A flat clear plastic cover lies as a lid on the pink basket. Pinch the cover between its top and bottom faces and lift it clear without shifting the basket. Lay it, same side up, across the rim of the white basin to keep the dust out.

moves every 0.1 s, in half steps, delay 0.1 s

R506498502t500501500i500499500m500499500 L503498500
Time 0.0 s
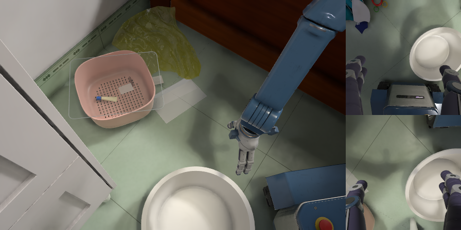C564 R555692316499600500514500401126t500425646i512574647m488574647e588564346 L514651207500600500486500599126t500575645i512426647m488426647e591559206

R503500507496504502500t500512500i500488500m500488500 L499494487502498501500
R495506511489510505500 L495490465506492502500
R486512517484516509500t500511499i500489499m500489499 L493492458
R481518521479522512500t500507499i500490499m500490499 L489500463500502500500
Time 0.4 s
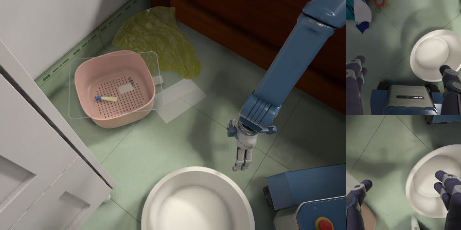C564 R553694318496600493508494401108t500437646i512562647m488562647e592569353 L513650202499600503482497598126t500575645i512426647m488426647e590558201

R477520523475524514500t500506500i500489500m500489500 L491504474496506499500
R476520524474526516500t500506500i500488500m500488500 L495504479496506499500
R477518523476524517500t500506500i500488500m500488500 L499500484
R477518523477526518500t500507500i500489500m500489500
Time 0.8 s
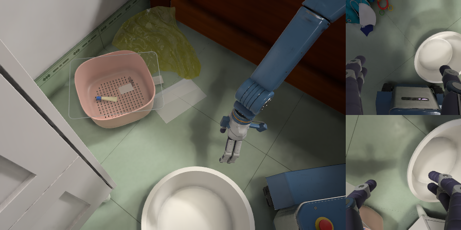C564 R546699321483596477492475403087t500444646i512548647m488548647e603582367 L511651197500600500486500599126t500575645i512426647m488426647e588561198

R480520522477526518500t500508500i500495500m500495500
R479518519478526521500t500509500i500495500m500495500
R484514516482522519500t500509500
R490510510487518515500t500501500i500496500m500496500
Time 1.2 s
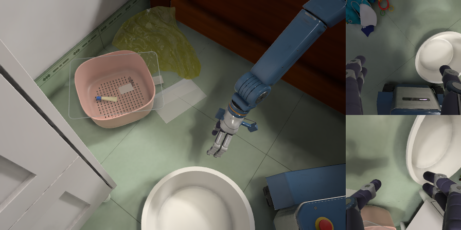C564 R539704325465588467480459411071t500454646i512541647m488541647e608592372 L511651197500600500486500599126t500575645i512426647m488426647e588561197

R495506507489514512500t500514499i500486499m500486499
R498502503488512511500t500502500i500498500m500498500
R493504510485518514500t500502500i500502500m500502500
R485510519486526520500t500497500
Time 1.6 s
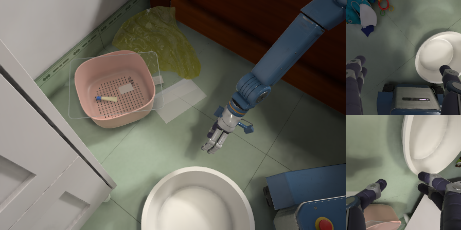C564 R536706327454581463474449418060t500460646i512536646m488536646e608594372 L511651197500600500486500599126t500575645i512426647m488426647e588561197

R480512522488530521500
R480510525489532519500i500502500m500502500
R482506522485534519500
R481506523485534519500
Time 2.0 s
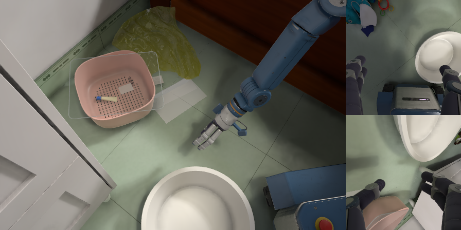C564 R530709331436570468465437431064t500458645i512540646m488540646e599595368 L511651197500600500486500599126t500575645i512426647m488426647e588561197

R482504526486534517500
R480502528486534517500
R482500529487534515500
R482500529487536515500
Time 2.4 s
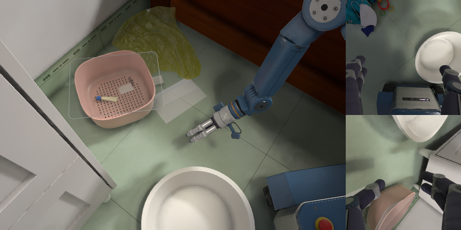C564 R526711337422559479458426447065t500458645i512540646m488540646e590598362 L511651197500600500486500599126t500575645i512426647m488426647e588561198

R485498529488536514500
R485498529488534514500
R484496530486536512500
R484496530488536514500
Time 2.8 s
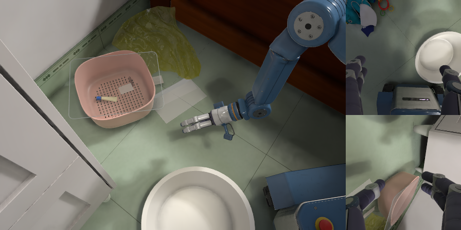C564 R522711343414550494454418466065t500458645i512540646m488540646e583601355 L511651197500600500486500599126t500575645i512426647m488426647e588561198

R485496529488536514500
R485496529488534514500
R485496529488536514500
R485496529488536514500
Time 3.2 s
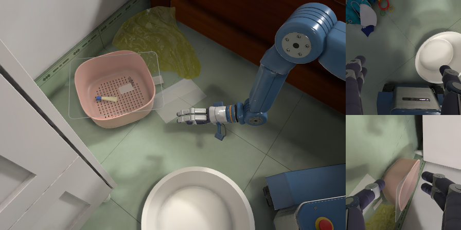C564 R518710350410542513457411486065t500458645i512540646m488540646e576604347 L511651197500600500486500599126t500575645i512426647m488426647e588561198

R485496529488536514500
R485494529490536515500
R485494529490536515500
R486496527490534515500
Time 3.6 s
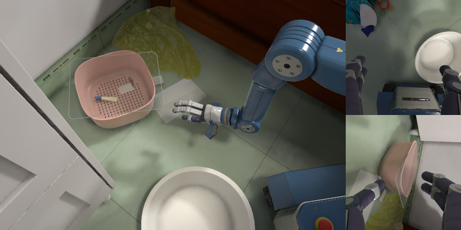C564 R515709356412535532465407504065t500458645i512540646m488540646e570608338 L511651197500600500486500599126t500575645i512426647m488426647e588561198

R488496524491530513500
R492496519493524510500
R495496511495516507500
hold
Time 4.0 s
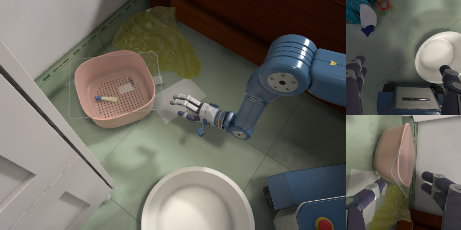C564 R512709360416530545474405515065t500458645i512540646m488540646e567610332 L511651197500600500486500599126t500575645i512426647m488426647e588561198

hold
hold
hold
R502496501
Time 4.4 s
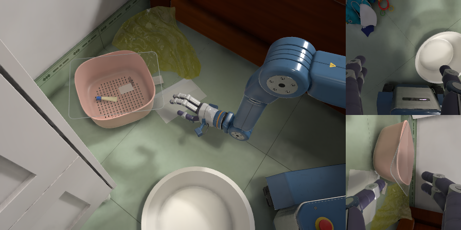C564 R512709360416530546474405515065t500458645i512540646m488540646e567610332 L511651197500600500486500599126t500575645i512426647m488426647e588561197

L506496502
R503496502
hold
hold
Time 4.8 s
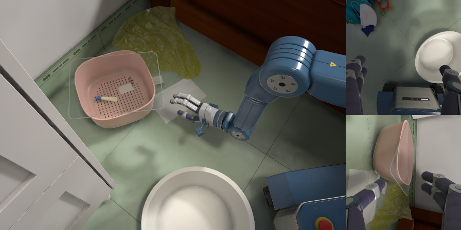C564 R513709360416530546474405515065t500458645i512540646m488540646e567610332 L511651197500600500486500599126t500575645i512426647m488426647e588560198

R491526506t500502500i500498500m500498500
R478552511t500505500i500495500m500495500
R462558520500500497500
R452538527t500505500i500495500m500495500
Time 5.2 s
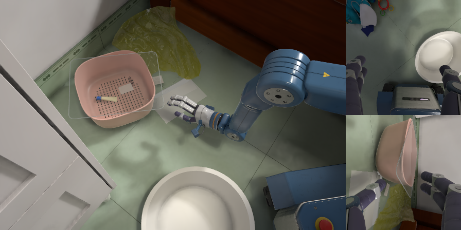C564 R508718363417531546473405515058t500462645i512537647m488537647e567619328 L511651197500600500486500599126t500575645i512426647m488426647e588560198

R448520529t500505500i500495500m500495500
R452508527t500505500i500495500m500495500
R465500519t500505500i500495500m500495500
R479496512t500505500i500495500m500495500
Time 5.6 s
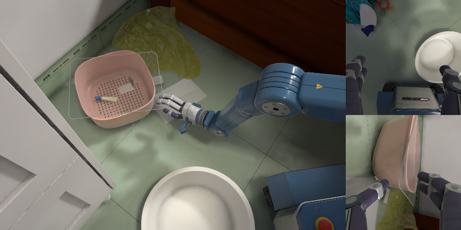C564 R498721368417531546473405515047t500467646i512532647m488532647e568625326 L511651197500600500486500599126t500575645i512426647m488426647e588560198

R491496506t500505500i500495500m500495500
Rt500505500i500495500m500495500
Rt500505500i500495500m500495500
Rt500505500i500495500m500495500
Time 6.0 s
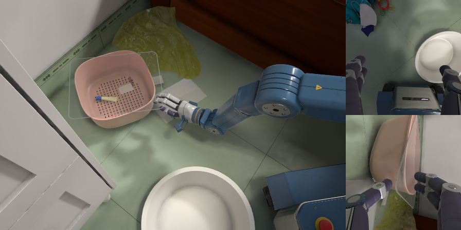C564 R497721369417531546473405515036t500473646i512526647m488526647e568625327 L511651197500600500486500599126t500575645i512426647m488426647e588560198

Rt500505500i500495500m500495500
Rt500505500i500495500m500495500
Rt500505500i500495500m500495500
Rt500505500i500495500m500495500
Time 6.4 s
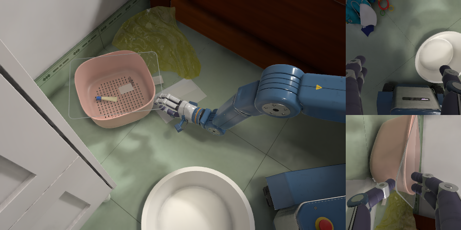C564 R497721369417531546473405515024t500479645i512520647m488520647e568625327 L511651197500600500486500599126t500575645i512426647m488426647e588560198

Rt500505500i500495500m500495500
Rt500505500i500495500m500495500
Rt500505500i500495500m500495500
Rt500500499i500495500m500495500
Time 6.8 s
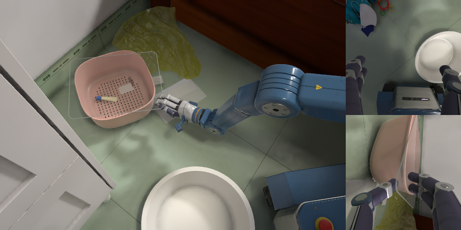C564 R497721369417531546473405515014t500484646i512515647m488515647e568625327 L511651197500600500486500599126t500575645i512426647m488426647e588560198

Rt500499500i500495500m500495500
Ri500495500m500495500
Ri500495500m500495500
Ri500495500m500495500
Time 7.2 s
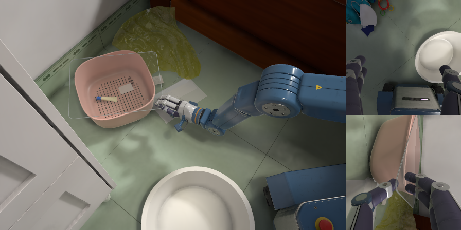C564 R497721369417531546473405515010t500482646i512509647m488509647e568625327 L511651197500600500486500599126t500575645i512426647m488426647e588560198

Ri500495500m500495500
Rt500508497i500496498m500496498
Rt500520491i500488493m500488493
Rt500531482i500480487m500480487
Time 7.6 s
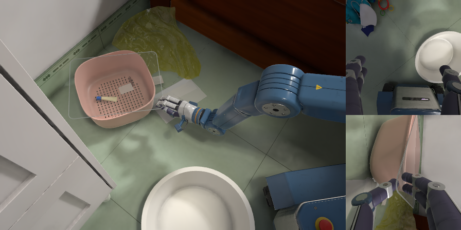C564 R497721369417531546473405515000t500488644i512504645m488504645e568625327 L511651197500600500486500599126t500575645i512426647m488426647e588560198

Rt500531480i500478486m500478486
Ri500478487m500478487
hold
hold
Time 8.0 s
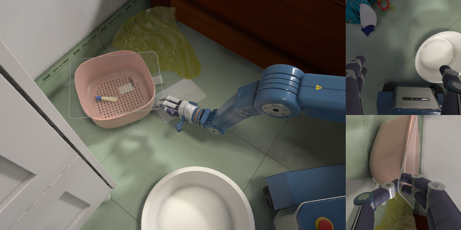C564 R497721369417531546473405515000t500489643i512502644m488502644e568625326 L511651197500600500486500599126t500575645i512426647m488426647e588560198

R502480504502498504500
R504460508505496511500
R502436514510496517500
R500420517512496521500
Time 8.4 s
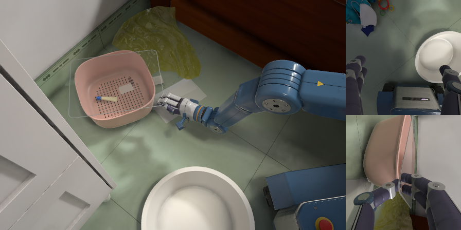C564 R497714370414523545479403511000t500490643i512503644m488502644e568622329 L511651197500600500486500599126t500575645i512426647m488426647e588560198

R497404522513494526500
R494394523514494529500
R494392523514494529500t500527483i500477486m500477486
R497388522514494529500
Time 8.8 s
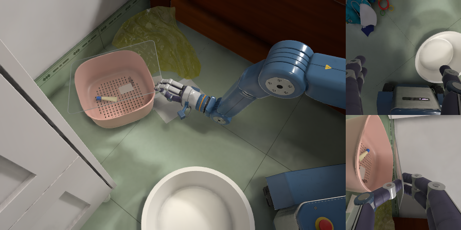C564 R495693375410502543498400501000t500491642i512503645m488503645e570613337 L511651197500600500486500599126t500575645i512426647m488426647e588560198

R505388518515494528500
R517392507513492526500t500526484i500475484
R543412484510488521500
R566434461505484513500t500525485m500474483
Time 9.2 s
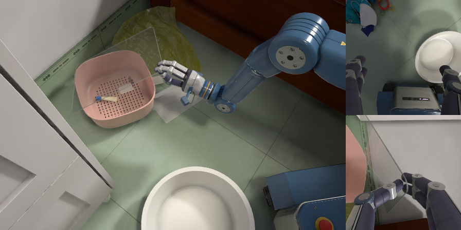C564 R499671375409484537515401494000t500492641i512504646m488504646e576603347 L511651197500600500486500599126t500575645i512426647m488426647e588560198

R583458444503482507500
R589476435502482504500
R591488432500482503500
R591492432500482503500
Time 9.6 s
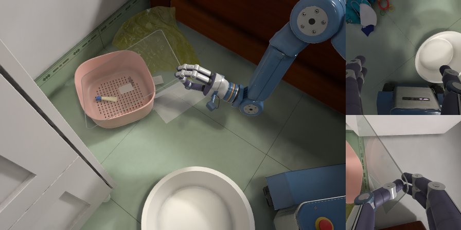C564 R516666362405481526518402496000t500492641i512504646m488504646e588598360 L511651197500600500486500599126t500575645i512426647m488426647e588560198

R593496431502480501500t500524486i500473483
R587498432503480502500
R588500430502480501500
R585502428501478498500
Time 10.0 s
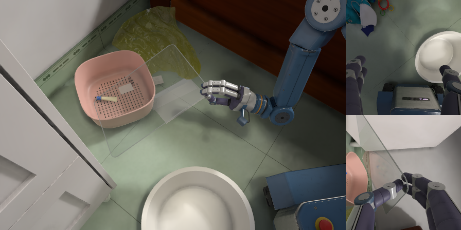C564 R534666346403481514519402498000t500492641i512504646m488504646e598601368 L511651197500600500486500599126t500575645i512426647m488426647e588560198

R586506426502476497500
R583512426502476494500
R583514426503474492500
R582512425503472492500
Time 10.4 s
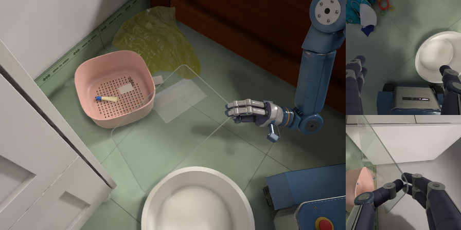C564 R551668330401486498514401500000t500492641i512504646m488504646e603606370 L511651197500600500486500599126t500575645i512426647m488426647e588560198

R579504421501468496500t500523487i500473482m500473482
R569496422498464499500
R551492421498460503500
R529492427497460508500
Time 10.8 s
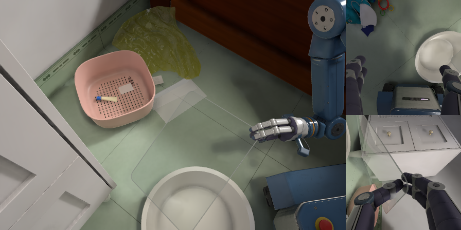C564 R565668314404487476513401504000t500492642i512504646m488504646e603610370 L511651197500600500486500599126t500575645i512426647m488426647e588560198

R508496430497458508500
R490498434497458508500
R477502442497458505500t500523488i500472481m500473481
R468508451497462505500
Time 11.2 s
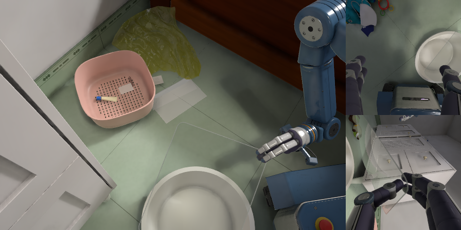C564 R564668299416482449515402510000t500492642i512504646m488504646e592609363 L511651197500600500486500599126t500575645i512426647m488426647e588560198

R468510463498466503500
R472510473500474503500
R487504491500486503500
R497500498
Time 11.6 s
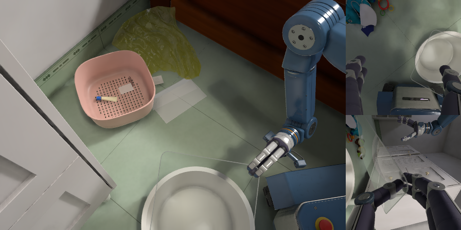C564 R559670293427481434514402513000t500492642i512504646m488504646e584607356 L511651197500600500486500599126t500575645i512426647m488426647e588560198

hold
hold
hold
Rt500522488i500472480m500472480
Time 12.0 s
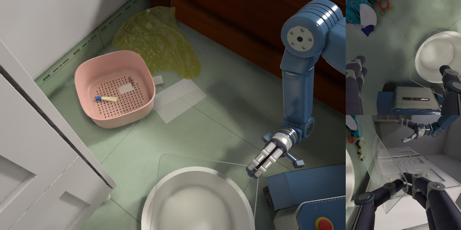C564 R559670292427481434514402513000t500492642i512504646m488504646e584607356 L511651197500600500486500599126t500575645i512426647m488426647e588560198

R502496504
hold
hold
R503496502
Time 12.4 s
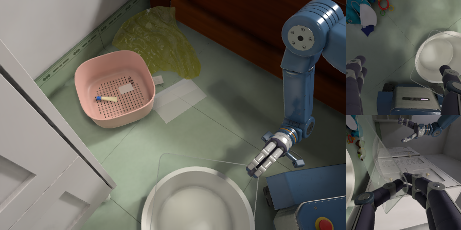C564 R559670293427481434514402513000t500492642i512504646m488504646e584607356 L511651197500600500486500599126t500575645i512426647m488426647e588560198

hold
Rt500521489i500471480
R497502500497496500500
R488512496499488502500
